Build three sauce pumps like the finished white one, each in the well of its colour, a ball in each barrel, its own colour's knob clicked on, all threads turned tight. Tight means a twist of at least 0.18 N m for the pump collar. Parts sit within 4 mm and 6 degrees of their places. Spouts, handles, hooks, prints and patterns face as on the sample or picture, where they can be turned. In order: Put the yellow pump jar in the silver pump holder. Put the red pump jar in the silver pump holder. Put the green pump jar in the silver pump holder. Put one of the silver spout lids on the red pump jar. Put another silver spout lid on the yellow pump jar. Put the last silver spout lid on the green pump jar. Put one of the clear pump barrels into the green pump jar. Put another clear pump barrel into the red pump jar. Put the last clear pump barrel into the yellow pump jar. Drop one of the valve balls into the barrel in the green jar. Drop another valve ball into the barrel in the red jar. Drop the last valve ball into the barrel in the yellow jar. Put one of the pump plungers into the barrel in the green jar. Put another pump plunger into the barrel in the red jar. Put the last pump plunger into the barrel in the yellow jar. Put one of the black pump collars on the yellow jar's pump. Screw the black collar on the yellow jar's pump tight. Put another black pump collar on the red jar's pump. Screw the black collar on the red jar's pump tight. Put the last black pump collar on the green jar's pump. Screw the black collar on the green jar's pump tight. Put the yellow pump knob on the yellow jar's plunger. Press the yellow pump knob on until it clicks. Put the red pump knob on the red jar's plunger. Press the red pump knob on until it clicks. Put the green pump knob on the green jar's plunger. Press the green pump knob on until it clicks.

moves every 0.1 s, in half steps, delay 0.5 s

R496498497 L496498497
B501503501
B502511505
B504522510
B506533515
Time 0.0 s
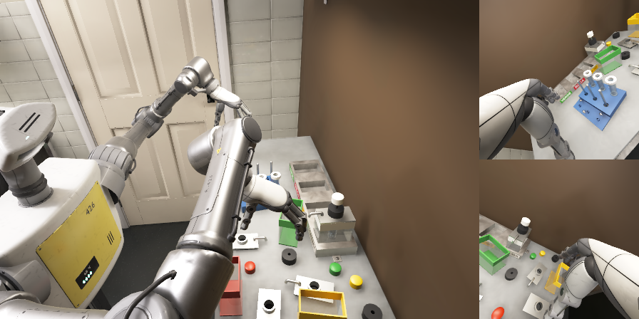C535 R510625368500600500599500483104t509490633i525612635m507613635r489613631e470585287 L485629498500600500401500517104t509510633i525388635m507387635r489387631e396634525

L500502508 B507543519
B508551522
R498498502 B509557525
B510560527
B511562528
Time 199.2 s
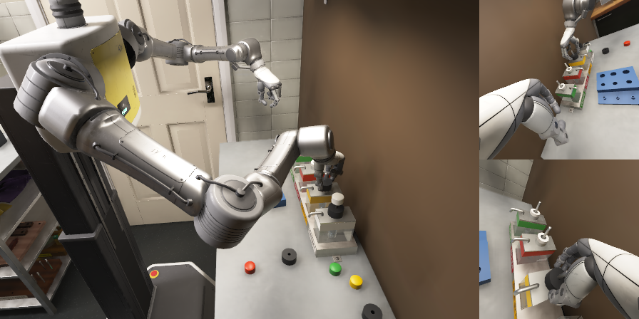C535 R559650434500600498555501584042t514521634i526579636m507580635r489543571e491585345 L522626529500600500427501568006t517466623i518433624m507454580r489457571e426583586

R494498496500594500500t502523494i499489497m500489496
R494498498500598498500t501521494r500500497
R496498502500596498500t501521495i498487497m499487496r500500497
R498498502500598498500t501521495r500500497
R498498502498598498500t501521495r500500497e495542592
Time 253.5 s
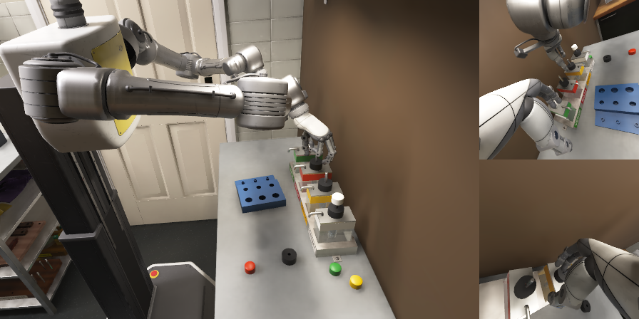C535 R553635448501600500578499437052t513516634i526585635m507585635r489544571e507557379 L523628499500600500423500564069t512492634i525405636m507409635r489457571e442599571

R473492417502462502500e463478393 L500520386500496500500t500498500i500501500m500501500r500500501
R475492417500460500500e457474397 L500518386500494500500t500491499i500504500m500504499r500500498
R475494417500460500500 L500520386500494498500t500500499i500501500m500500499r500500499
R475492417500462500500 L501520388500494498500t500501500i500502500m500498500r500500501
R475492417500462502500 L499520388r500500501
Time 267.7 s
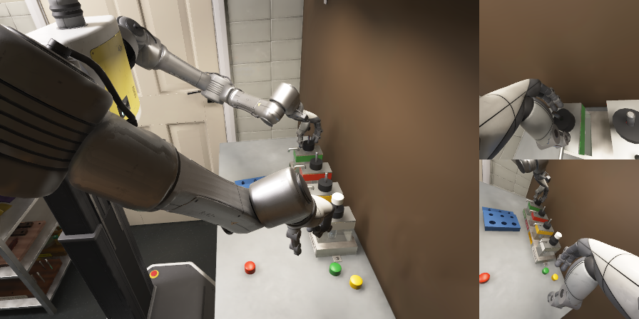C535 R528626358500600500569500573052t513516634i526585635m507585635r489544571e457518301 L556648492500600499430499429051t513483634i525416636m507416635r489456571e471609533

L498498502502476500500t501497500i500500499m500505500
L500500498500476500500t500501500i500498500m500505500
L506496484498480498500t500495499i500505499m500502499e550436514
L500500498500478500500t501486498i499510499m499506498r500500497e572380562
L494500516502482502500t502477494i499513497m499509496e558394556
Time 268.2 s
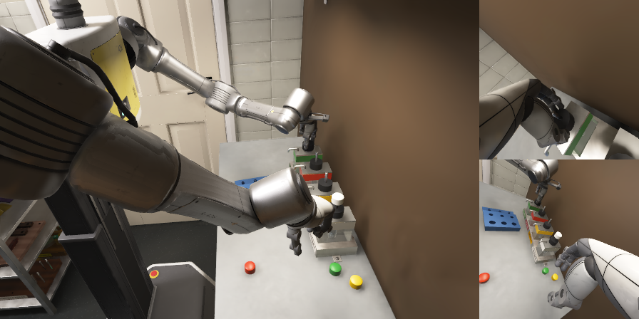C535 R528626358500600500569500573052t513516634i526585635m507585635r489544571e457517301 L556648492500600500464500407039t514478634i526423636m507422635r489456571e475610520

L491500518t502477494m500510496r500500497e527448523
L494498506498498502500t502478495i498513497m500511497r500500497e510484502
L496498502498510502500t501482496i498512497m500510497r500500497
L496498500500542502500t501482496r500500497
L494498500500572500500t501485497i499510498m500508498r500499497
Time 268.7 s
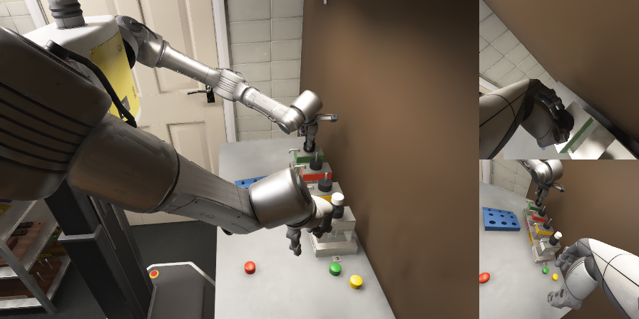C535 R528626358500600500569500573052t513516634i526585635m507585635r489544571e457518301 L557649491501600501482501402036t514476634i526424636m506424635r489456569e486594525

L494498504500584500500t501483496i499511498m500508497r500499497e482472575
L494500506498586500500t501480496i498512498m500509497r500499497
L496500504498588500500t501478494i498513497m500511496
L496500504498588500500t501478494r500499498
L496500504500586498500t501478494i498514496
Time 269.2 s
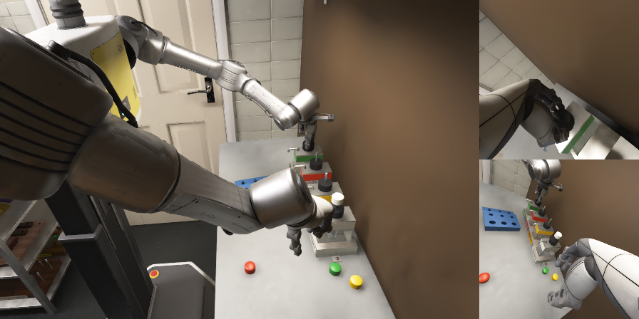C535 R528626358500600500569500573052t513516634i526585635m507585635r489544571e457518301 L556649491500600500458500409036t514476634i526424635m507424635r489456564e485591533

L498498504498586498500t501478494r500499499
L498498504498588498500t501478495
L498498504498588500500t501478495r500499500e483452545
L498500504498588500500t501478495
L498500504498586498500t501478495
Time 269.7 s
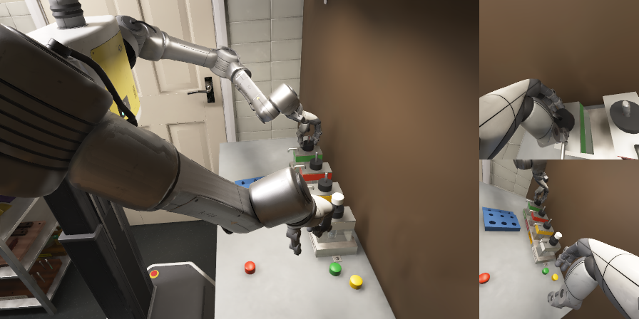C535 R528626358500600500569500573052t513516634i526585635m507585635r489544571e457518301 L556649492499600500407499463036t514476634i526424636m507424635r489454560e478583552

L498500502498586498500t501478495e524420505
L498500502498582500500t501485497i499509498m500507498
L498500502498568500500t500496500i500502500m500502500
L502500504498554500500t500501500i500499500m500499500e547424457
L502500504500546498500e531474467
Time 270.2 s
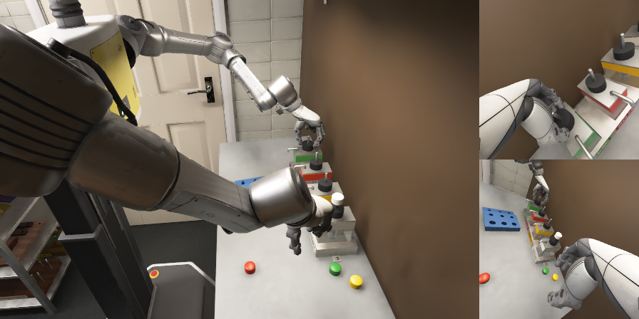C535 R528626358500600500569500573052t513516634i526585635m507585635r489544571e457518301 L556649492499600501408499538036t514476634i526424635m507424635r489453560e474571563

L498498500500536498500i500499500m500499500
Lt500501500m500498500
Lt500503500i500497500m500496500
Lt499506500i499494500m500493500r500502504
Lt499504500r500503507
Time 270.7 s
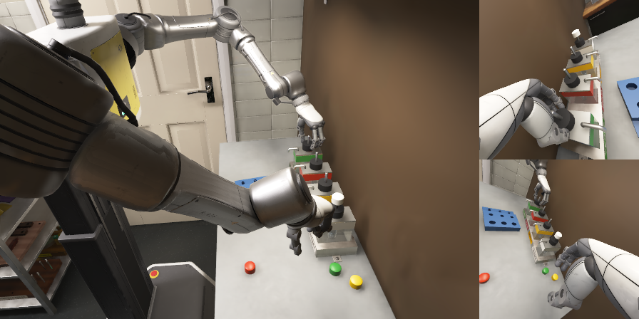C535 R528626358500600500569500573052t513516634i526585635m507585635r489544571e457518301 L557649492500600500443500582039t514478634i526422636m507423635r489453560e484551557

Lm500497500r500503507
Lr500501506
L496498498r500500504
Lr500500503
hold
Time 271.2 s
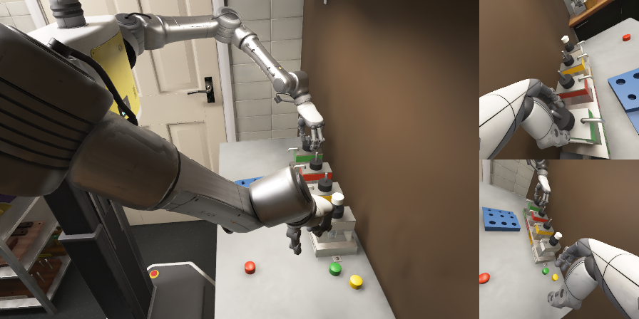C535 R528626358500600500569500573052t513516634i526585635m507585635r489544571e457518301 L557649492500600500450500587050t513483634i526417636m507416635r489455564e484552557

hold
L498498502500482500500
L498496502500462500500e494496508
L494496498500454500500
L492498498498452500500
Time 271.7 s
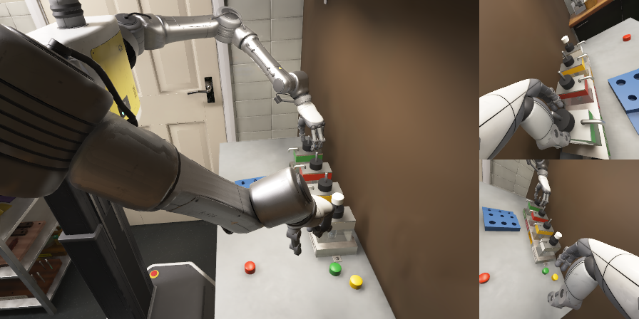C535 R528626358500600500569500573052t513516634i526585635m507585635r489544571e457518301 L557649492500600500450500587051t513483634i526416636m507416635r489457571e484552557

L494498502500434500500
L496496504500414500500
L498496502500404498500e476594493
L500494500500402496500
L500496498500400496500e513562454
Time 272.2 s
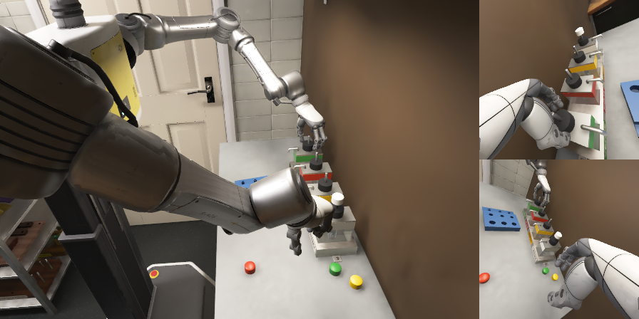C535 R528626358500600500569500573052t513516634i526585635m507585635r489544571e457518301 L556649491499600500427499569051t513483634i525416636m507416635r489457571e480557561

L498498500502400498500
L498500500502402500500
L496502500502402502500e537544419
L496502502502400502500
L496500502502400500500t500498500i500502500m500502500
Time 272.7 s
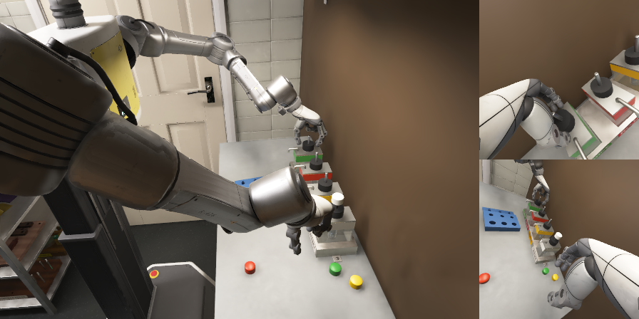C535 R528626358500600500569500573052t513516634i526585635m507585635r489544571e457518301 L556648492500600499400500494051t513483634i525416636m507416635r489457571e475577559

L494504500502402502500t501495500i500506500m500505500e531536399
L494504500502406502500m500505500
L496502500504436502500t501495500i500506500m500505500
L494502500502472502500t501496500i500506500m500505500
Lt501496500i500506500m499500500
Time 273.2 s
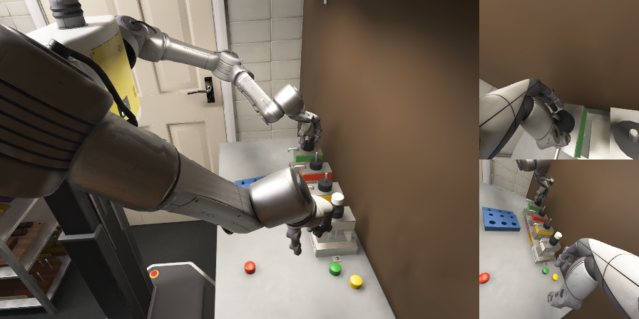C535 R528626358500600500569500573052t513516634i526585635m507585635r489544571e457518301 L557648492501600498441499419051t513483634i525416636m507416635r489457571e483589540

L494500504500502502500i500502499m500502499
L494500502500530502500t501488497i499506498m500506498r500500498
L494500500500564500500t502479495i499510497m500510497r500500497e490480556
L494500502500584500500t502478494i498512497m499511497r500500497
L494500504500588500500t502478495i498513497m499512497r500500497
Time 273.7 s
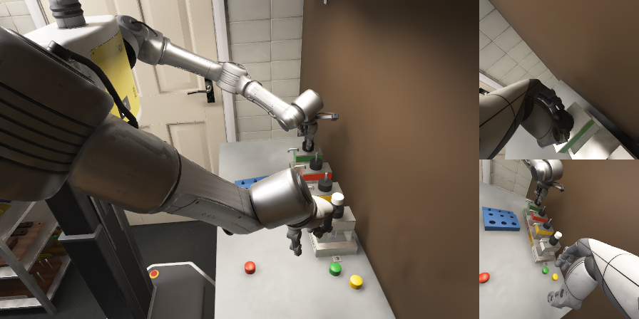C535 R528626358500600500569500573052t513516634i526585635m507585635r489544571e457518301 L557649491501600500483500401039t514478634i526424636m507421636r489457571e486593526

L496500504500588500500t502478495r500500497e478464577
L496500504498588500500t501478495r500500497
L496500504498588500500t501478494r500499497
L496500506498588500500t501478494r500499497
L496500506498586500500t501478494r500499497e476458555
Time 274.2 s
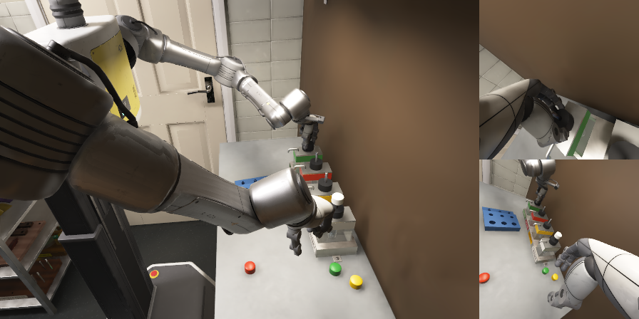C535 R528626358500600500569500573052t513516634i526585635m507585635r489544571e457518301 L556649491500600500437500423036t514475634i526424635m506422635r489457568e483589540

L498502506498586500500t501478494r500499497
L498502506498586500500t501478494
L498500506498588500500t501478494r500499499e503438524
L498502504498588500500t501478494r500498499
L498502504498586500500t501482496i499510498m500509497r500499499
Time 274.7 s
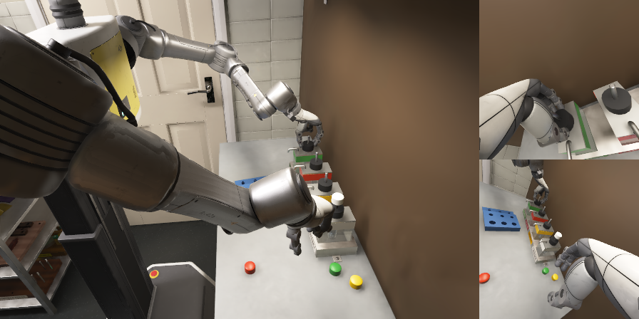C535 R528626358500600500569500573052t513516634i526585635m507585635r489544571e457518301 L556649491500600500401500488036t514475634i526424635m506423635r489455563e476579557

L500502504498570500500t500493499i500504499m500503499r500501500
L502502504498554500500t500499500i500499500m500499500
L504502504500542500500t500500499e546434451
L504500502500540498500t500500499i500499500m500499500
L498498498500530500500i500499500m500499500e506522490
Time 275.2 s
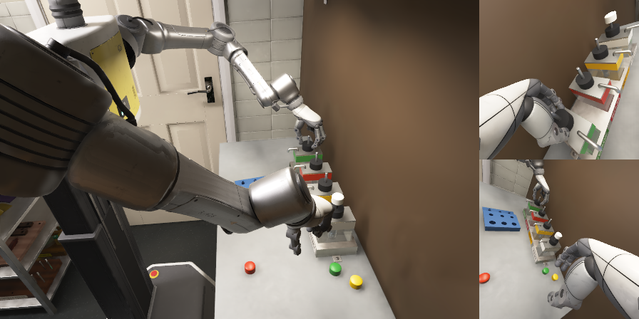C535 R528626358500600500569500573052t513516634i526585635m507585635r489544571e457518301 L556649492499600501420499561036t514476634i526425635m506423635r489453560e478561562

Lt500502500i500498500m500497500
L496496504500488500500t499505501i500493500m500494500r500501503e498504502
L496496502500468500500r500501506e494502508
L492496498500458500500t499503500m501497500r500500507e479536523
L492498496500454500500r500501506e461574535
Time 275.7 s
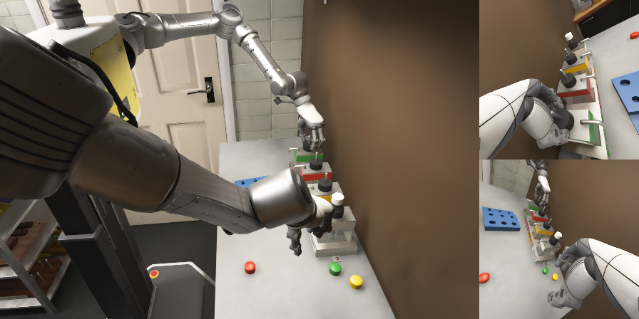C535 R528626358500600500569500573052t513516634i526585635m507585635r489544571e457518301 L557650492500600500449500586040t514478633i526422635m506421635r489455560e485550555

L496498500500442498500r500501505
L498496502500422498500
L498496502498408498500
L500494502498400496500
L498496500500400498500e507568460
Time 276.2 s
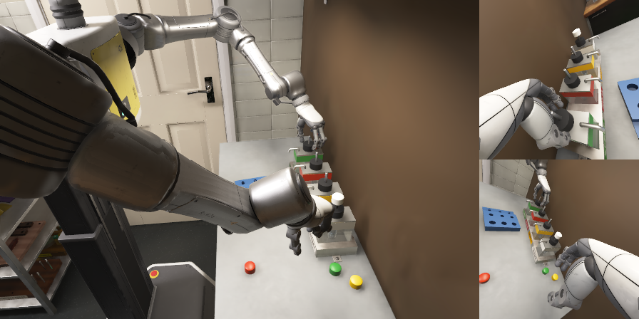C535 R528626358500600500569500573052t513516634i526585635m507585635r489544571e457518301 L556649491499600501430499571051t513483634i526416635m507416635r489456568e480556560

L498498498502400498500
L498498498502402500500
L498500500502402500500e535546419
L496502502502400500500e543530413
L496502500502400500500
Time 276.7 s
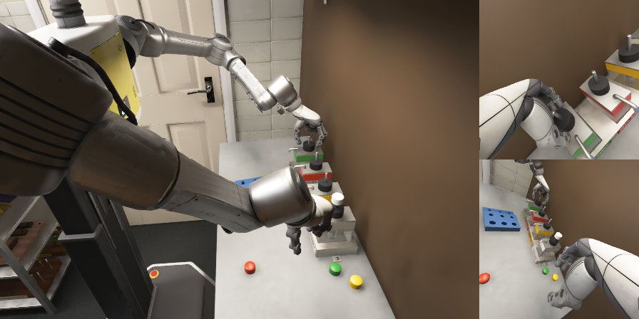C535 R528626358500600500569500573052t513516634i526585635m507585635r489544571e457518301 L556648492499600499400499501051t513483634i526415635m507416635r489457571e474578560

L496502500502402502500t500497500i500504500m500503500e537530401
L496502500502402502500t501495500i500505500m500505500
L496502500502422502500i500505500m500505500
L494502500502458502500t501496500i500505500m500505500
Li500505500m500505500
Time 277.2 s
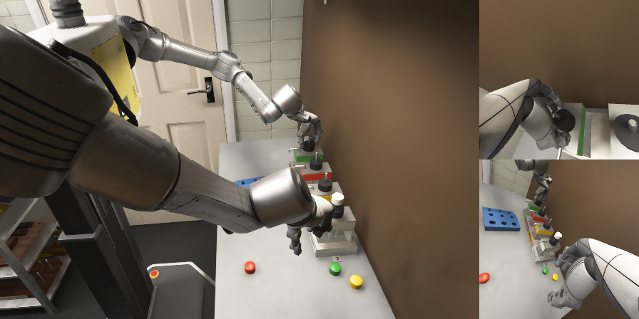C535 R528626358500600500569500573052t513516634i526585635m507585635r489544571e457518301 L557649492501600499435500424051t513483634i526415635m507416635r489457571e482589541

Lt500497501i499500500m500500499
L496500502500518500500t500500501i499501500m500501500
L496500498500552500500t500492499i499505499m500504499r500500499e495482544
L496500500500578500500t501484496i499511498m500510498r500500497
L496498502500586500500t502478494i499512497m500512496
